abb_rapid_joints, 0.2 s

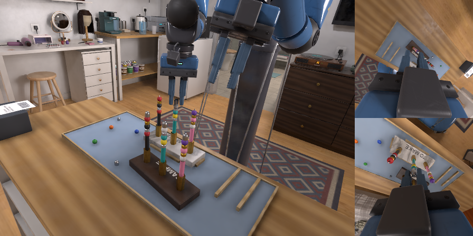R joints -31 11 93 0 -104 170, 449 1 178, 0 0 -100, -65 76 0, 18. L joints -3 14 111 -1 -104 33, 565 191 305, 34 0 -94, 46 -87 17, 23. Torso joints 827. Base. Camera 892 354 404, -71 -55 -45, -64 77 7
T_ROB_R: MoveAbsJ [-30.7,11.0,93.0,0.1,-103.8,170.3], vmax, fine, tool0;
T_ROB_R: g_MoveTo 18.2;
T_ROB_L: MoveAbsJ [-3.5,13.5,111.1,-1.1,-104.3,32.6], vmax, fine, tool0;
T_ROB_L: g_MoveTo 22.6;
Set_torso [826.8];
Set_base [0.0,0.0,0.0];

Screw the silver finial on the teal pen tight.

T_ROB_R: MoveAbsJ [-30.9,10.7,93.4,-0.1,-103.5,162.5], vmax, fine, tool0;
Set_base [0.0,0.1,0.0];
